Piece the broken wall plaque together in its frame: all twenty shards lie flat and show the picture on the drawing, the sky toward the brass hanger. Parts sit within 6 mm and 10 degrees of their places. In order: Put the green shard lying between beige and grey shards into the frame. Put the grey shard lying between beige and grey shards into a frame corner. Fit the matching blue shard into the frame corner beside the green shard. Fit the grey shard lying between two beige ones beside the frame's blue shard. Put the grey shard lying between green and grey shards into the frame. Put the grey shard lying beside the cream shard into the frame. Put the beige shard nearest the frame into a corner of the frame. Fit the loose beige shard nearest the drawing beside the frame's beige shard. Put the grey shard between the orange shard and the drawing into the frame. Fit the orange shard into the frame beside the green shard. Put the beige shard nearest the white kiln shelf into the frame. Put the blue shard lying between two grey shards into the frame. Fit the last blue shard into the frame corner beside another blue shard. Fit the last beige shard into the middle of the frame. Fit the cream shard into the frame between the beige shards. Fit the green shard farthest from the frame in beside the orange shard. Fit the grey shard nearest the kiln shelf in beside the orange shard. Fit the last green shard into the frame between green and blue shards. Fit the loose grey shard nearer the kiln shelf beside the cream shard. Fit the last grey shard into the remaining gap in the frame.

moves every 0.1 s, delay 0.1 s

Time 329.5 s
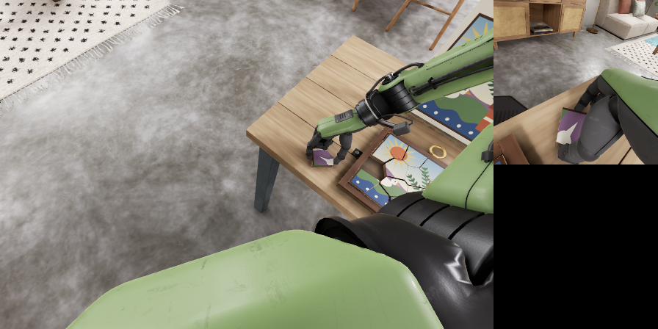C563 R551638326492594466402499520035t515512624i515579625m507544572r490540564e601532313 E483564

Rt500513499i501487499m500500497r500500497
R500497500499499501500m500500497
R500494501497499502500m500500497r500500497
R500491502497499502500t501513499i501488498m500500497r500501497
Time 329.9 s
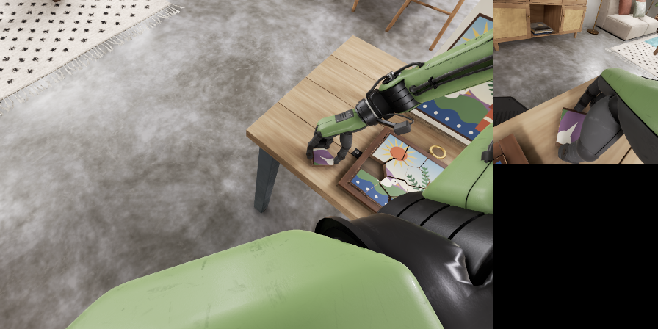C563 R551637326491593465402498519034t515512624i515579626m507544568r490540561e601532313 E483564

R500490505497501502500
R500490513498507499500m500500497r500501498
R500491522498513496500
R501491530499519494500m500500497r500501498
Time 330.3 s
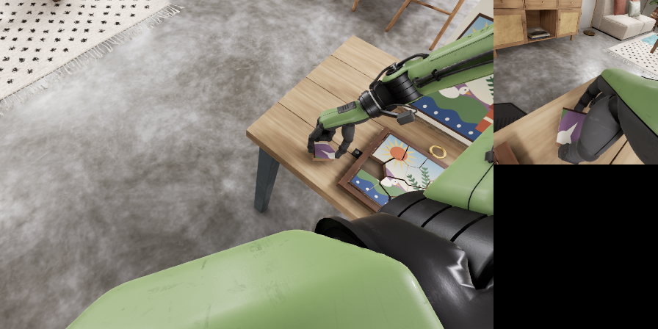C563 R551633329489592462403498525034t515512625i515578625m507544565r490541558e601530312 E483564

R501491534500522493500
R502491532500521494500
R503492528500519496500
R502495520500514497500
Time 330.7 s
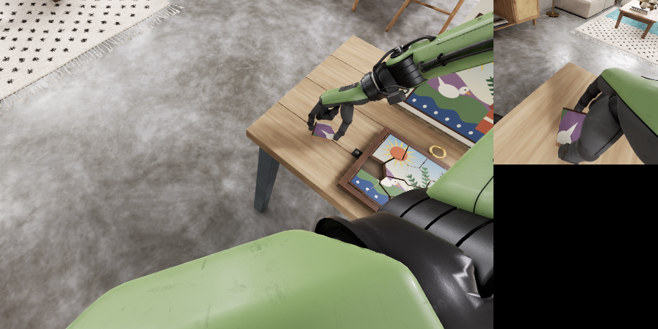C563 R552630343486593465415507552034t515512625i515578625m507544563r490542556e601527312 E483564

R501497513500509498500
R500498506501505499500
R500499502501502500500
hold
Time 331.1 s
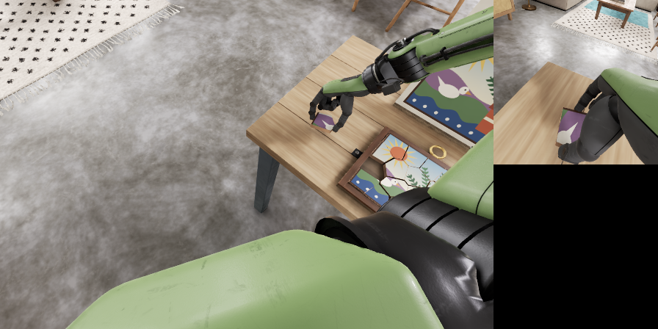C563 R552629348484593467422508562034t515512625i515578625m507544563r490542556e601526311 E483564

hold
B499500499
B495500490
B487500472
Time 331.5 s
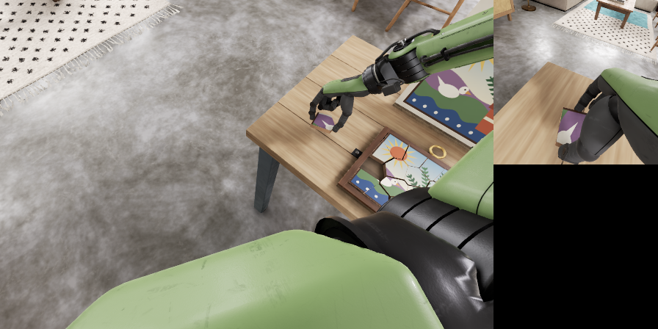C564 R552629347484593467422508562034t515512625i515578625m507544563r490542556e601526311 E483564

R501499498 B479501453
R503499497 B474501440
B474502439
B477501446
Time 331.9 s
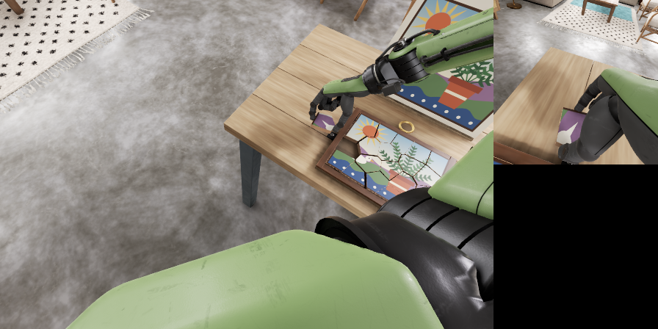C563 R552629348484593467422508562034t515512625i515579625m507544563r490542556e598526315 E483564

B483501463
B492500483
R498500501
R498500502
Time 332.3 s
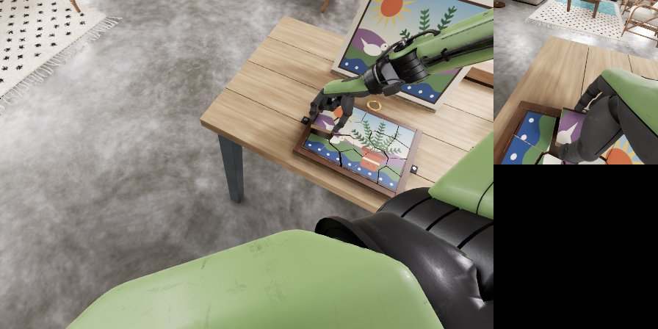C563 R552629348483593467422508562034t515512625i515579625m507544563r490542556e601526312 E483564

hold
hold
hold
hold
